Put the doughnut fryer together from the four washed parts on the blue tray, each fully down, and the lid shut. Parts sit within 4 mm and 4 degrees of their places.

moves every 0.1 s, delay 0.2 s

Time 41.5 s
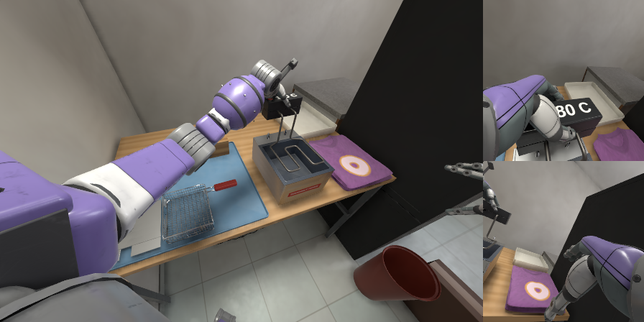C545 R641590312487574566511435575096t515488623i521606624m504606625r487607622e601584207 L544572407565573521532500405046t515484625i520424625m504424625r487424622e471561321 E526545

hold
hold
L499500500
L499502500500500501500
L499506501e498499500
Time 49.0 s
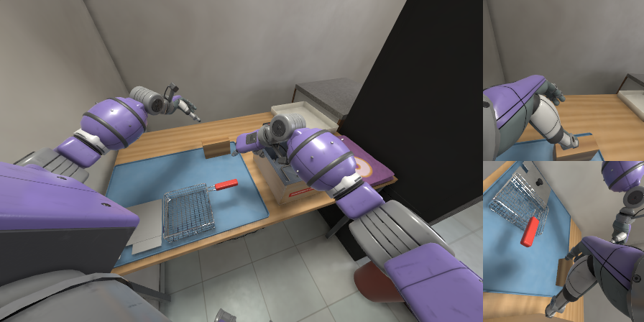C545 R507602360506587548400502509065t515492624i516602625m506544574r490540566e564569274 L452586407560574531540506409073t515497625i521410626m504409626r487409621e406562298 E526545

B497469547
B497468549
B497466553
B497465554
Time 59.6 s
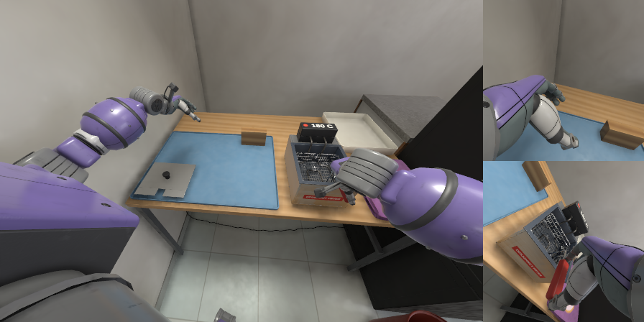C545 R577601321548587496508500600053t514501625i515593626m506545563r490543556e607558246 L451586407560574531540506409073t515497625i521410626m504409626r487409621e405562300 E526545

R500506500
R500503500t505547493
R500502500
hold
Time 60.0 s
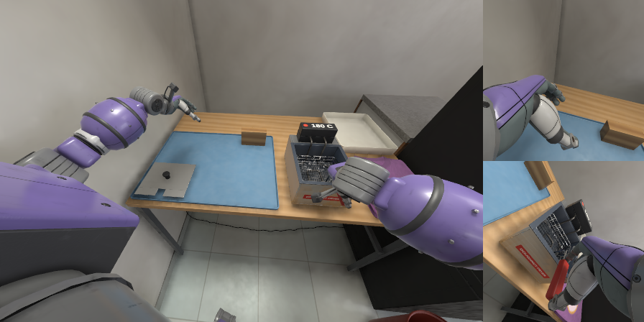C545 R577604322548588497508500600053t514501625i514593626m506545563r490543556e607559246 L451586407560574531540506409073t515497625i521410626m504409626r487409621e405562300 E526545

hold
R500500500499500500500t503536498i503466498
Rt501512501i501488501
R500499500t500499500i500501500
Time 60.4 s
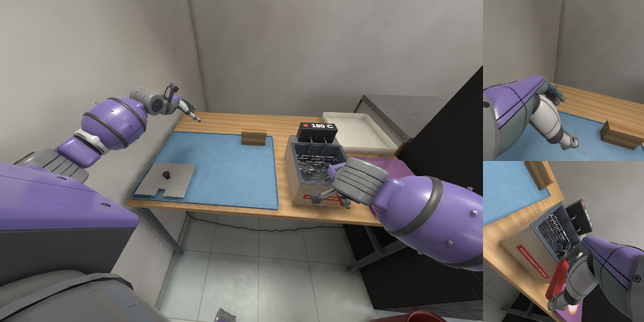C545 R577604322548587496508500600054t515500625i514593626m506545563r490543556e607559246 L451586407560574531540506409073t515497625i521410626m504409626r487409621e405562300 E526545

Rt499499500
Rt499499500i499502500
Rt500499500i500502500
Rt500496500i500505500m500500502r500499501
Rt500491498i501508498m500499506r500499505
Ri501507498m500498507r500499505
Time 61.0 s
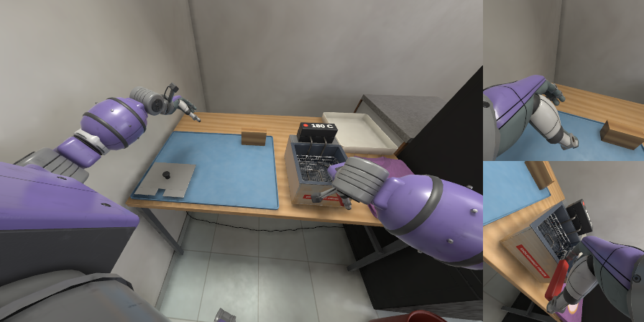C545 R577604322548587496508500600059t515497625i514597626m506545563r490543556e607559246 L451586407560574531540506409073t515497625i521410626m504409626r487409621e405562300 E526545

Rt500495499m500499507r500499505
Rm500500506r500499505
Ri500501500r500499504
Rr500499503
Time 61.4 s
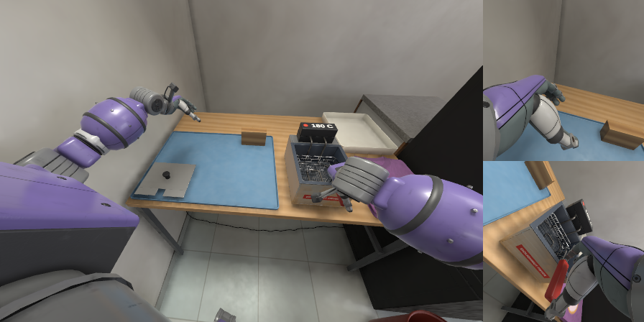C545 R577604322548587496508500600071t515488623i515605624m506543571r490541562e607559246 L451586407560574531540506409073t515497625i521410626m504409626r487409621e405562300 E526545

Rm500500501
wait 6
R500499500
hold
hold
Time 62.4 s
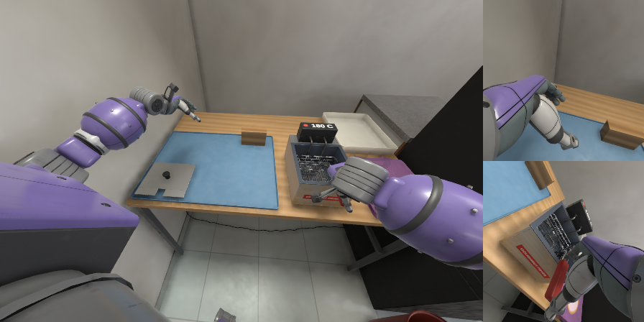C545 R577604322548587496508500600071t515488623i515606624m506543574r490540566e607559246 L451586407560574531540506409073t515497625i521410626m504409626r487409621e405562300 E526545

hold
Li500499500m500501499
Lt500503500i498495500m500515495r500507500
Lt500509500i496490500m501536481r501531490
Lt501513499i495487499m502542462r502549467
Lt501511498i496490498m502530459r503541450
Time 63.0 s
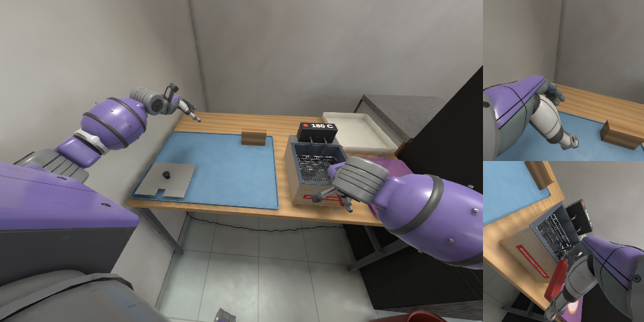C545 R577604322548587496508500600071t515488623i515606624m506543574r490540566e607559246 L451586407560574531540506409072t514499625i520406626m504418623r487413621e405562300 E526545

hold
Lt500503499m501503488r501504479
Lm500501494r500501493
Lm500500495r500499495
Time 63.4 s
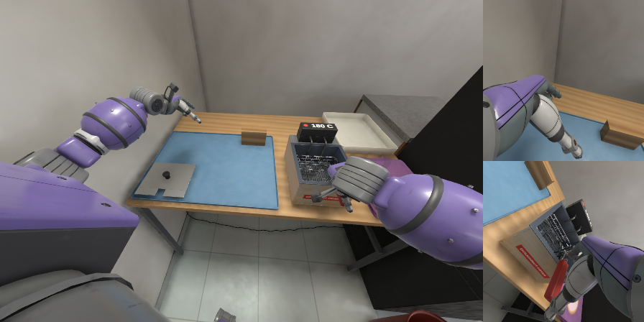C545 R577604322548587496508500600071t515488623i515606624m506543574r490540566e607559246 L451586407560574531540506409071t515511623i516395624m506456580r490460572e405562300 E526545

R500498500i500496501 L501502498501501499500t500489502i500505502
R500495500t500505502i500490503 L501504496502502497500t500483502i500511502
R501490499501500500500t500502500i500497501 L499509491504502495500i500511501
R502484499501499501500t500503501 L495516485505501493500t500490500i500512500
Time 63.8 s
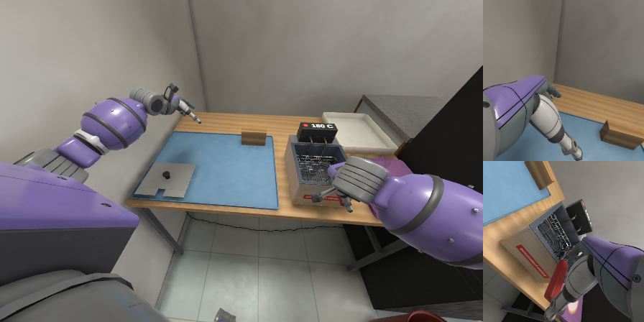C545 R577603322548587496508500600070t515488623i515603624m506543574r490540566e607559246 L452586407561573531539506408066t515507624i515397625m506456574r490460566e404562299 E526545

R507479499502497502500 L488523480505500492500t500491499i500511499
R516474498505494505500 L480529477505498492500t500490499i500512500
R528474496508491509500 L474532476503496494500t500495500i500506500
R540475494510489512500 L471533476501495497500t500501500
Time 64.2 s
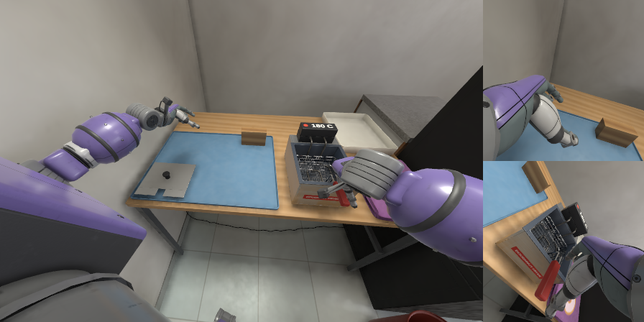C545 R580596321546589500504498600065t515492624i515601625m506543574r490540566e611555241 L448594400568564536540509409042t515491624i516413625m506456574r490459566e397564288 E526545

R547477493512488515500 L469533477499493499500t500491499i500511499m500500499r500500499
R551477492514488517500e516477434 L468534477497492500500t500499500i500503500m500501500r500501500
R552478491515490517500e509477442 L469532477496493501500t500493500i500508500
R548482490514494516500 L472527479496494502500t500502501i500497501m500500501r500500501
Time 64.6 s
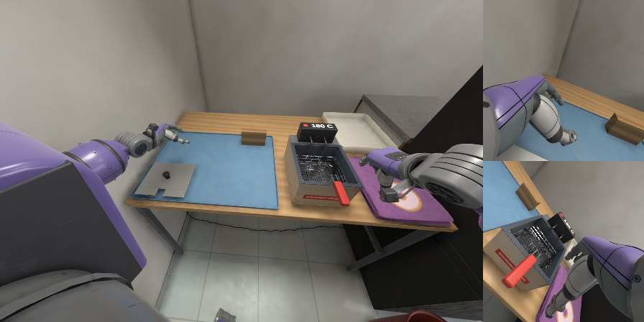C545 R597585320526594521489481598066t515492624i515602625m506543574r490540566e620546215 L435608390567561542548508413031t515485624i515423625m506456574r490459565e394570276 E526545

R545485490514497516500 L474527479496493502500t500501500
R541487490514500515500 L477524479496494502500
R538489490514502514500 L478522480496495502500
R535491490513503513500e496509482 L478521480496495502500
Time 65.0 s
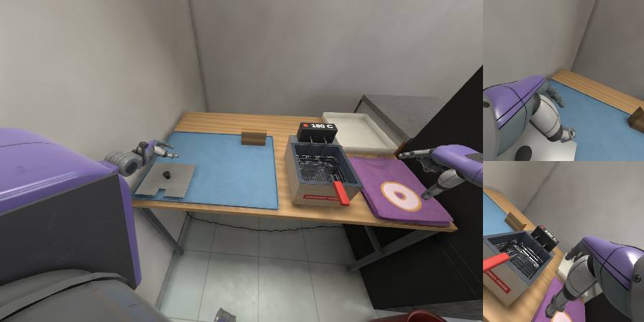C545 R616578316502591542489458590066t515492624i515602625m506543574r490540566e621541199 L423621380561565545556504418031t515485625i515422626m506456575r490460566e393574266 E526545

R533493489513505512500 L479521479496494502500
R527495489512505511500 L482518481497495502500
R519496492509505508500 L486513486497497501500
R510498496506503504500 L491508492498498501500
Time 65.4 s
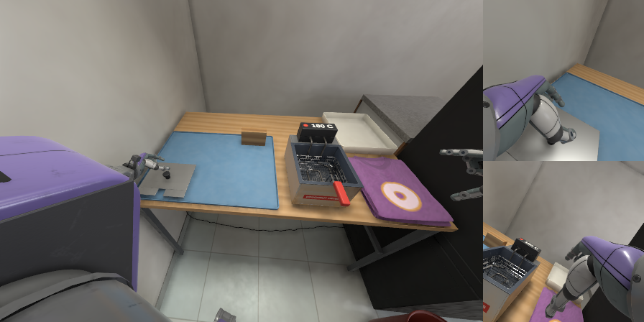C545 R631573312489580559504441580066t515492624i515602625m506543574r490540566e619545192 L413630371556569546563501422032t515485624i515421626m506456575r490460566e394577258 E526545

R504499499 L496504497
hold
hold
hold
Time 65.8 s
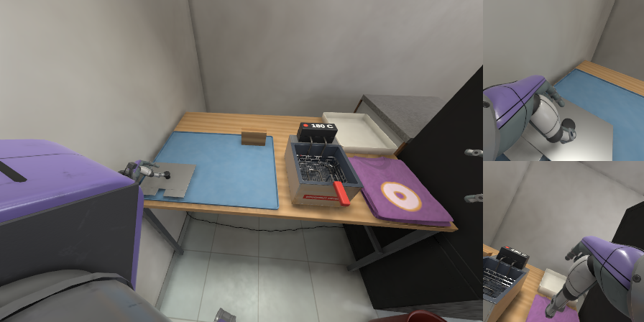C545 R635572310487574566510435576066t515492624i515602625m506543574r490540566e619547191 L410633368554571546565500424032t515485624i515421626m506456575r490460566e394577256 E526545

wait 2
R499501500
R499500500500501501500
R499500500
R500500500500500500500
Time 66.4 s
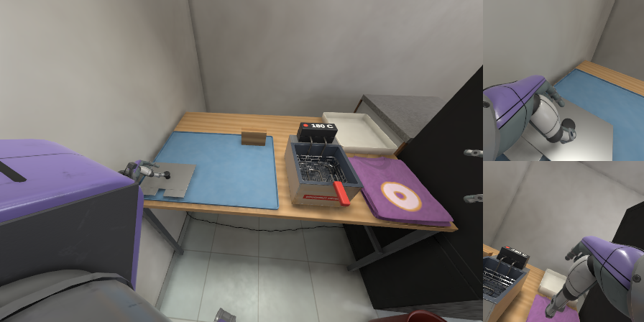C545 R635572311486574566511435575066t515492624i515602625m506543574r490540566e619547191 L410633368554571546565500424032t515485624i515421626m506456575r490460566e394577256 E526545

hold
R498500500499499499500
R494500501498499496500
R489500501497498493500
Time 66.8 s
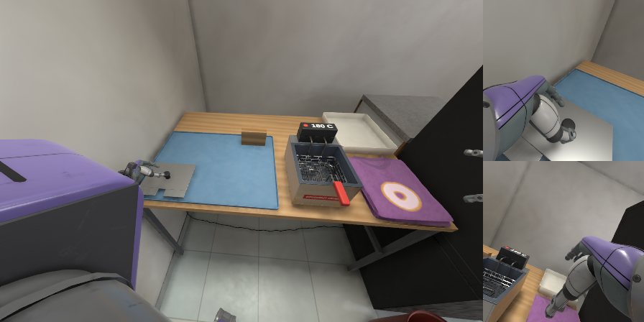C545 R634572311487575565510436576066t515492624i515602625m506543574r490540566e619546191 L410633368554571546565500424032t515485624i515421626m506456575r490460566e394577256 E526545

R482501502495497488500
R477502503493496485500
R476502503493497486500
R478503503493499488500
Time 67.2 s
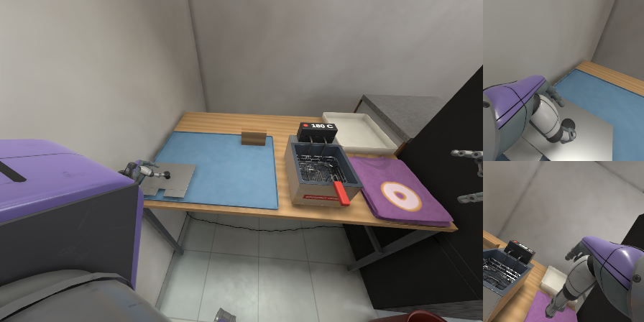C545 R627573311497581559496441581066t515492624i515602625m506543574r490540566e620541191 L410633368554571546565500424032t515485624i515421626m506456575r490460566e394577256 E526545

R478504503494499489500
R475505504493500488500
R469508506491502486500
R465510508490504485500
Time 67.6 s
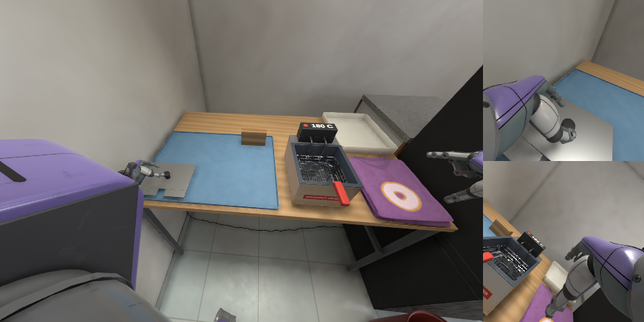C545 R617575312511586551485451586066t515492624i515602625m506543574r490540566e620540193 L410633368554571546565500424032t515485624i515421626m506456575r490460566e394577256 E526545

R460514511488506485500 L500500500
R455519513486509486500e498525553
R451523514484512487500
R452524515484514490500
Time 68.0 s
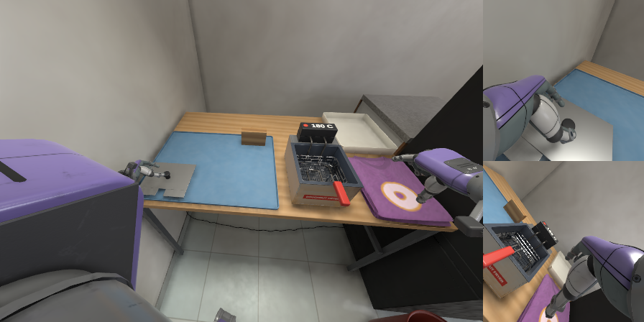C545 R601582316533588533485471594066t515492624i515602625m506543574r490540566e620549209 L410633368554571546565500424032t515485624i515421626m506456575r490460566e394577256 E526545

R456523514484513493500
R462522512485512495500
R472517509488510497500
R481511506492507498500
